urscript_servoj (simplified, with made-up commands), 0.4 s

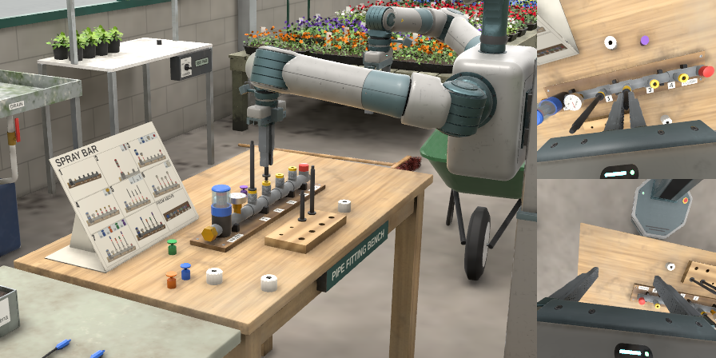R joints 107 59 -87 131 -72 97 -107, 440 -282 268, 0 0 -100, 0 100 0, 128. L joints 102 19 -107 89 101 -78 -121, 645 59 154, 0 0 -100, -13 -99 0, 11. Torso joints 689. Base. Camera -354 2110 842, 41 -86 -31, -90 -44 0
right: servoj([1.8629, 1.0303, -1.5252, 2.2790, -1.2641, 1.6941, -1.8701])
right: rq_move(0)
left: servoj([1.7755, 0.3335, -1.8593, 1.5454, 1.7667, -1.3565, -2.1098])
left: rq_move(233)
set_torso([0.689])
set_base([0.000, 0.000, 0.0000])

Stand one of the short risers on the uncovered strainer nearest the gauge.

right: servoj([1.8606, 1.0310, -1.5265, 2.2807, -1.2672, 1.6921, -1.8697])
left: servoj([1.7548, 0.3300, -1.8824, 1.5462, 1.7490, -1.3240, -2.1056])
left: rq_move(254)
set_torso([0.691])
